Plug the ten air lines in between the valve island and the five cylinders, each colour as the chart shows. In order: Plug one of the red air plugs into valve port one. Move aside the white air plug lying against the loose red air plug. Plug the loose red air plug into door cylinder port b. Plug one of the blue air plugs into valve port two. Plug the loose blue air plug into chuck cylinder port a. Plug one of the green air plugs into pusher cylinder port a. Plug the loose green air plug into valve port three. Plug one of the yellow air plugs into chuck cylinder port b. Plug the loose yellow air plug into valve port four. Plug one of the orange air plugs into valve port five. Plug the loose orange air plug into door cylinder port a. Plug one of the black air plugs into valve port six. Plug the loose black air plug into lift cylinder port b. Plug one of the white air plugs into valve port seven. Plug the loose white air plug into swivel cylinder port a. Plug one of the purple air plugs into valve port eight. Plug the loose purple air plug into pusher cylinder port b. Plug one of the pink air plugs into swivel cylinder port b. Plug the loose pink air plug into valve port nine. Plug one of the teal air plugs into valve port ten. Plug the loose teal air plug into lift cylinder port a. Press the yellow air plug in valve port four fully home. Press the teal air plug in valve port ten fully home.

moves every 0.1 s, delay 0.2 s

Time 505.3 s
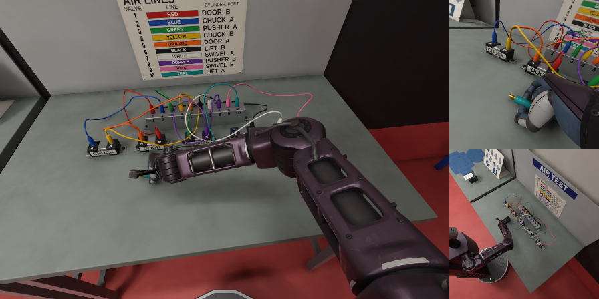C550 R444636334457590489475500597003t515527590i516549591m505537557r492534551l483533546e532573309 E500550

Rm500501498r500501498l500501498
R500501499
hold
hold
R500496499t501508497i501492496r499501499l500501499
R500489499501499499500t501509496i501491495e499487503
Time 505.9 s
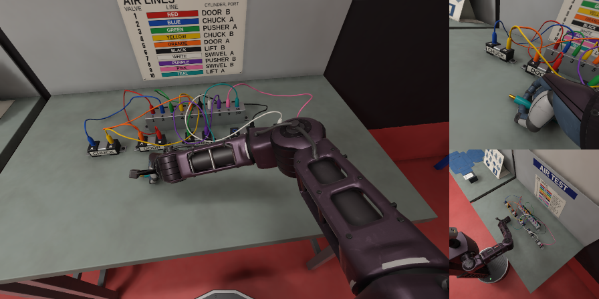C550 R444636334457590489475500597004t515527590i515549591m505538553r492534548l482534544e532573309 E500550

R502472500504497497500t501508497i501492496m500500499
R503457502508494494500t501505498i501494498r500501499
R505445503512492492500
R506442503513490491500t501507497i501493496
R507441503514490491500t501509496i502491495e504446500
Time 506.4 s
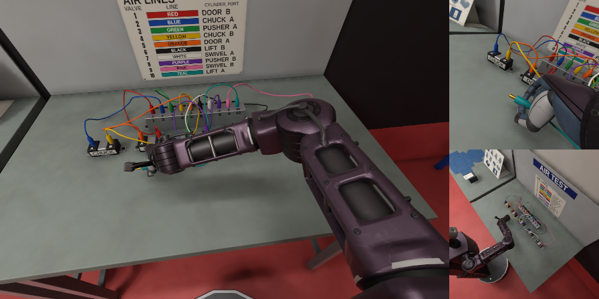C550 R446621335464593496468492595004t515527590i515548592m505538552r492536547l482535543e533560311 E500550

R507442504514490490500t501510495i502490494e503444496
R508447505514490490500t501509496i501492495e505449493
R511454506514489490500t501505498i501495497e508459492
R516463510514489490500e512466492
R519474512514489490500e515474493
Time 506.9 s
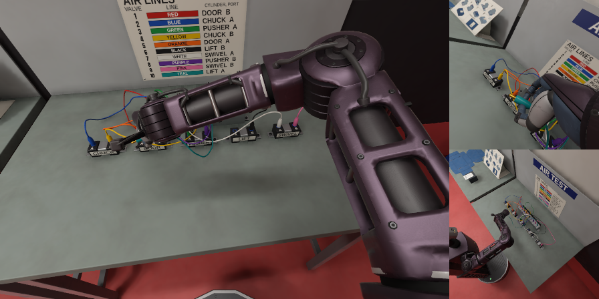C550 R451594339479597514450477584003t515527590i515548591m505537552r492536547l482535543e537536309 E500550

R522484514514489490500e517482494
R524490515515490490500e519488495
R526495517515490490500e520492496
R527498518514489490500e521496497
R529499519514489490500e523498497
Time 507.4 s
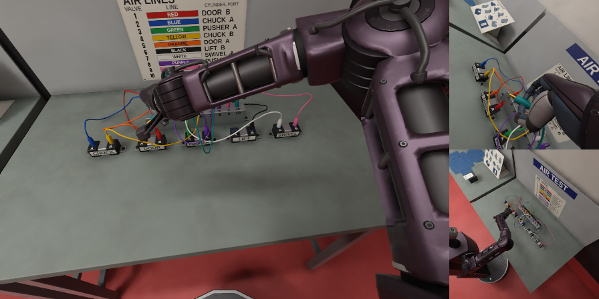C550 R461586346490594533433469568004t515527590i515548591m505537552r492536547l482535543e543528306 E500550

R529501518515490490500e523500497
R529501518515490490500e523500496
R528501517514490490500
R528500518514489490500
R528501518515489490500
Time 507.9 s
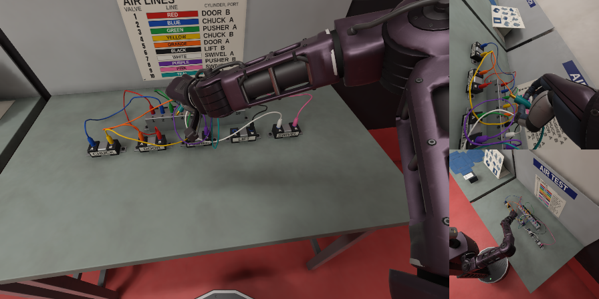C550 R477586357498583555416468544004t515527590i515548591m505537552r492536547l482535543e556527304 E500550

R528502518515489491500
R528503518515490490500t501507497i501493496
R527505517514490490500t501509497i502492496
R525510516514490490500t501507497i502493496
R522517514514489491500t501506498i501494497
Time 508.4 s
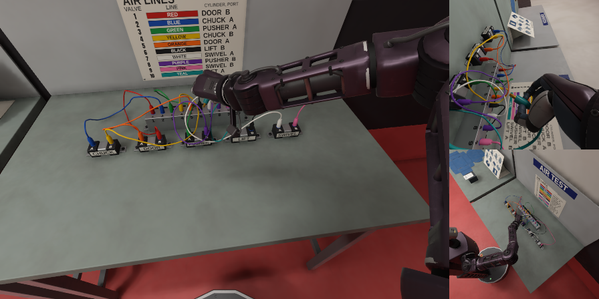C550 R490587366498569573406474523004t515527590i515548591m505537552r492536547l482535543e565531303 E500550

R519523513515489491500t501507497i501492495
R515532510514490491500t501509497i501491495
R511539507514490491500t501510496i501490494
R508544504513491491500t501512495i500488493
R507544502512492492500t502513494i502487492e507550494
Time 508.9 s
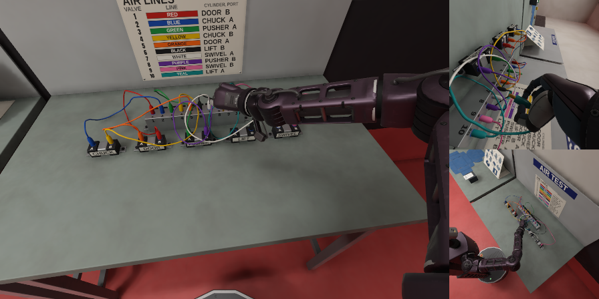C550 R500597373494550586401487500003t515527590i517548591m505537552r492536547l482535543e575546302 E500550

R509539502510493494500
R512531502507495495500t502511495i500489494
R513518502504497497500t502509496i502491495
R511508500t501508497i501492496
R506501500t501505498i499494497
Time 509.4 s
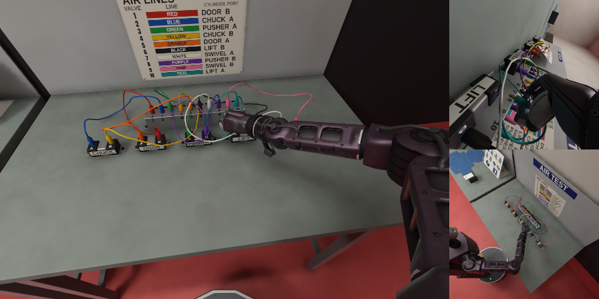C550 R505616375488536592401500487003t516527590i518548591m505537552r492536547l482535543e579572298 E500550

hold
Ri500495497
hold
hold
hold
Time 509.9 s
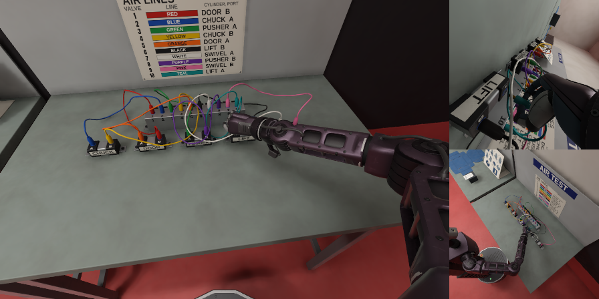C550 R507616375487536592401500487004t516526590i515548591m505537552r492536547l482535543e580574297 E500550

hold
hold
hold
R498498499
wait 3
R498501498500500496500
R498502498500500492500
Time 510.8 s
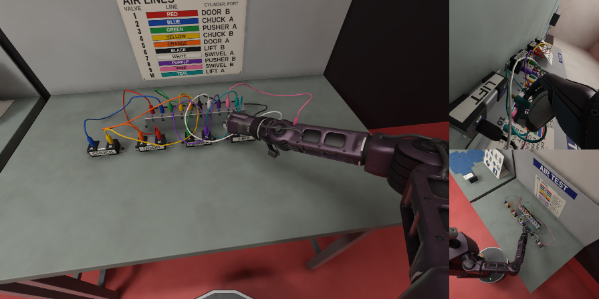C550 R507616375487536592401500487004t516527590i515548591m505537552r492536547l482535543e580573297 E500550

R498504498500500491500t500507497i501494497
R499505499499500494500t500506498
R500506499
R500506499500500499500
R499506499
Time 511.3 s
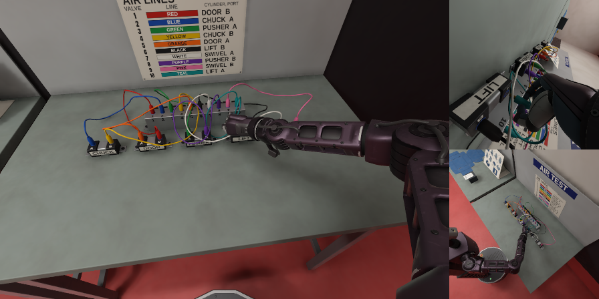C550 R507618375491537592401509486004t516527590i515548591m505537552r492536547l482535543e578566300 E500550

R499505499i501495498
Rt500507497i501493497
R499502499t500508497
Rt501509496i502491495
Rt501511496i502490495
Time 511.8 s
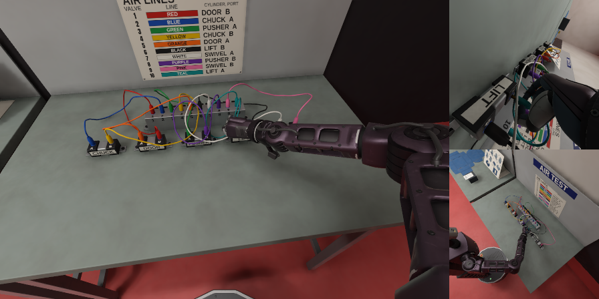C550 R507620375491537592401510487004t515527590i515548591m505537552r492536547l482535543e577568300 E500550

Rt501512495i502488494
R500501499499500502500t502518491i503483489m500500501
R501501500499500507500t504521487i504479485
R503503500499500511500t504521487i503479484
R503505500499500512500t504522486i504479484
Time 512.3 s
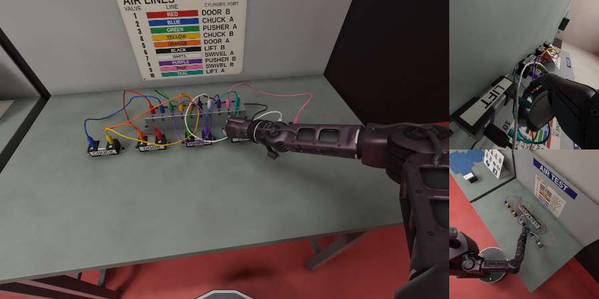C550 R507620375490538592401508486002t514528590i517548592m505537553r492536547l482535543e579571299 E500550

R502508500499500510500m500500499
R501512500499500507500
R500512500499500505500
R500512499499501503500
R501511500499501502500
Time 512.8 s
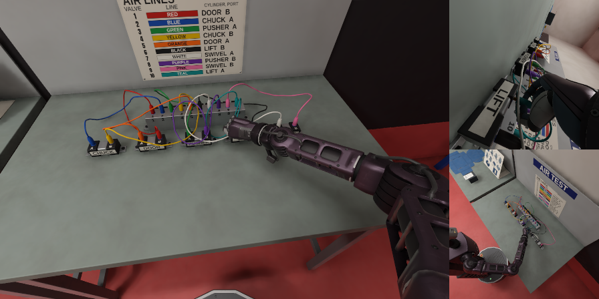C550 R507622376484537592401492486001t512529589i516548591m505538553r492536547l482535543e579586293 E500550

R501510500
hold
hold
R499503500500499497500
R499499500501499494500
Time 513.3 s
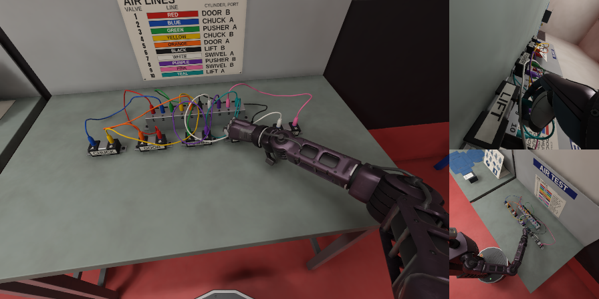C550 R507624376484537591402488487000t510530589i515548592m505537552r492536547l482535543e578591291 E500550

R499495500501500492500
R500493500501501492500
R501493500501500494500
hold
hold
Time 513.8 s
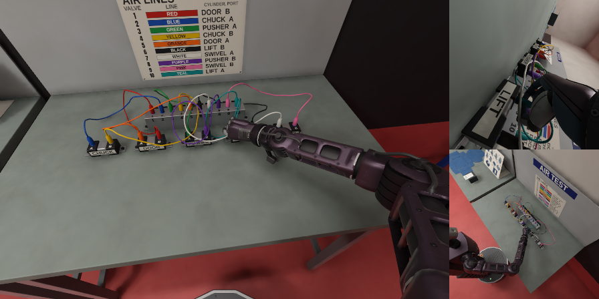C550 R507622375487538592401498487001t514529590i516548592m505537552r492536547l482535543e580579295 E500550

hold
hold
Rt502520488i504480486m500500501r500500501
Rt501509496i502491493m500499504r500499503l501499503
Rt499497501i499505499m500499508r500498507l501498506
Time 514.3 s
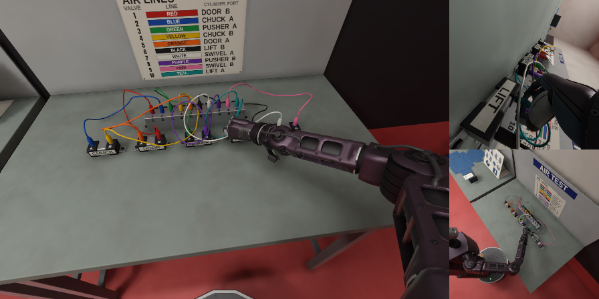C550 R507622375487538592401499486002t515529590i516548592m505537552r492536547l482535543e580579295 E500550

Rt499491501i498510499m500500507r500499504l500499504
Rt498490501i497510500m500500505r500500502
R499502498i498507500m500500503r500500502l500500501
Rt499498500i499502500
Rt500500499l500500501
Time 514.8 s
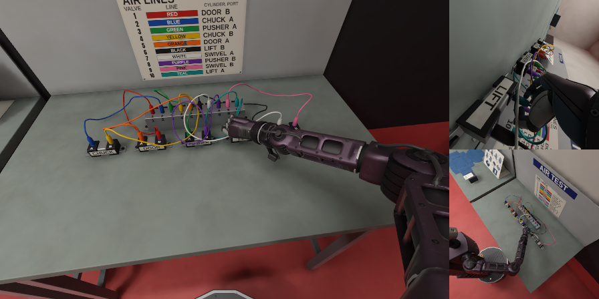C550 R508621375487537592401499486015t514520591i514558592m505537561r492534552l482533547e580578296 E500550

R500499495i500499500r500500502l500500501
R500495489l500500501
R502491482
R502488475l500500501e514474498
R503482472
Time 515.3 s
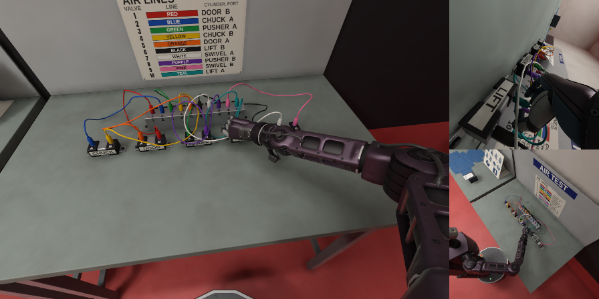C550 R508620373487537592401499486016t514520590i514559591m505536562r492534555l482533549e582575295 E500550

R503474471
R503464475
R502452480
R505445487
R512445493
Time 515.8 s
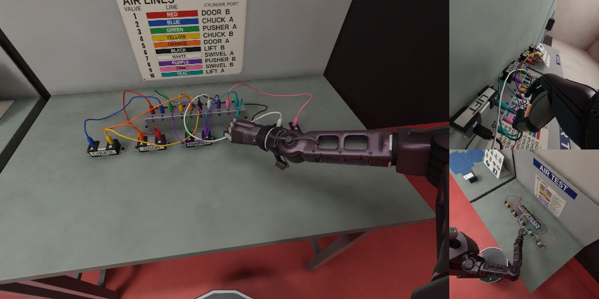C550 R510608360487537592401499486016t514520590i514559591m505536562r492534556l482533550e589557293 E500550

R524452502
R536464511
R545477520
R550486526
R545492524
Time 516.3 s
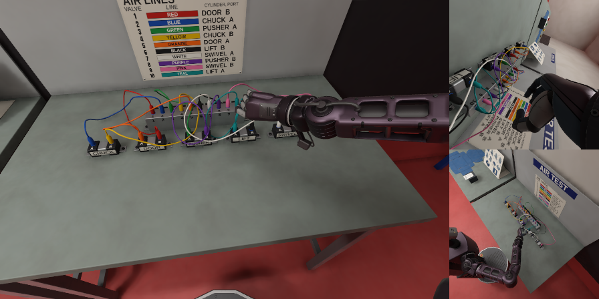C550 R519587360487537592401499486016t514520590i514559591m505536562r492534556l482533550e596543286 E500550

R534495518500501500500
R519497510
R507498504
hold
hold
